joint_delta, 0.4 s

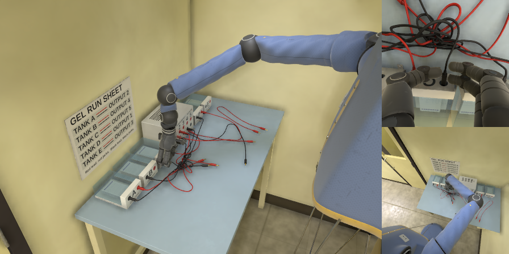R joints 77 25 -102 81 -68 -13 47, 837 -96 43, 8 1 -100, -15 99 0, 12, tips 0 -19 159, 15 16 160, -15 16 160. Torso joints 908. Base. Camera 136 843 1016, 43 -71 -55, -86 -51 -2

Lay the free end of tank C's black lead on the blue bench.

R502501501502497501502506t500497501i500504500m500503500 B500500500
